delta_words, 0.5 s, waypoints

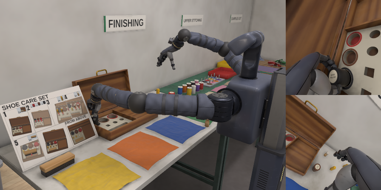R 151 341 1533, 0 100 0, -74 0 67, 96, tips 15 -12 123, 21 106 124, 4 106 125, -13 107 122, -28 104 102. L -261 605 1342, -21 98 -3, 17 0 -98, 43, tips 15 -17 124, 24 -75 125, 6 -75 125, -10 -42 56, -22 -42 51. Base. Camera 680, 1 33 94, 100 -3 0

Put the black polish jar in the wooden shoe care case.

R right 0 L down 7 close 14t503479496i499510498m500511497r500500500l501501501
